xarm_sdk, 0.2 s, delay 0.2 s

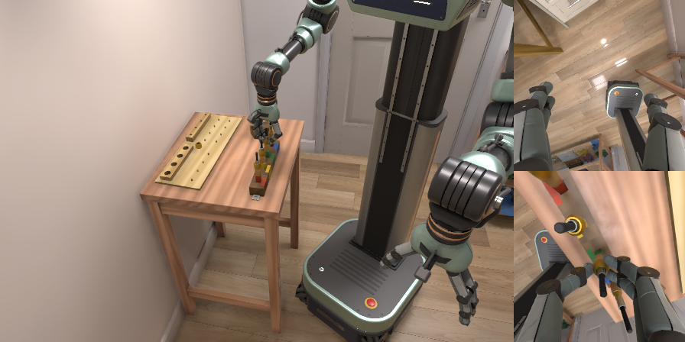R 232 -317 108, 1 -4 -100, 8 -100 4, 12, tips 0 -15 145, 12 14 146, -12 14 147. L 524 335 253, 0 0 -100, 0 -100 0, 126, tips 0 75 145, 12 -74 147, -12 -74 147. Base. Camera 972 410 850, -52 -56 -65, -69 72 -6
right.set_servo_cartesian([232.4, -316.6, 108.2, 177.7, -0.1, 4.8])
right.set_gripper_position(81)
right.move_thumb(0.0, -15.1, 144.7)
right.move_index(11.5, 13.8, 146.4)
right.move_middle(-11.5, 14.2, 146.6)
left.set_servo_cartesian([524.3, 334.8, 252.8, 180.0, 0.1, 0.0])
left.set_gripper_position(850)
left.move_thumb(0.0, 75.1, 145.4)
left.move_index(11.5, -74.1, 146.5)
left.move_middle(-11.5, -74.1, 146.5)
base.move(0.0, 0.0, 0.0)

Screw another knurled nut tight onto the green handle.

right.set_servo_cartesian([231.2, -316.5, 108.4, 177.8, 0.0, 4.3])
right.set_gripper_position(149)
right.move_thumb(0.0, -20.6, 144.9)
right.move_index(11.5, 19.8, 146.1)
right.move_middle(-11.5, 20.2, 146.6)
left.set_servo_cartesian([523.9, 334.6, 253.1, 179.9, 0.1, 0.0])
base.move(0.0, -0.1, 0.0)
